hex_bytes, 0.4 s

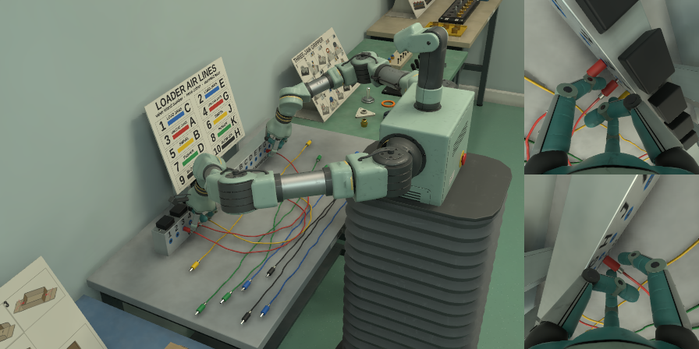R -28 1107 1897, -34 92 17, 82 38 -43, 28, tips 0 28 102, 17 10 146, -17 9 146. L -262 1106 1478, -29 93 22, -75 -36 56, 30, tips 0 -28 103, 17 -8 146, -20 -8 143. Base. Camera 1160, -3 54 84, 100 5 0

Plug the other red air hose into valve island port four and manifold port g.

8018377E27E3819805CD58008008008008008008008008007FE7BF7EC805830783CD880080080081C79A80480C804801800800800
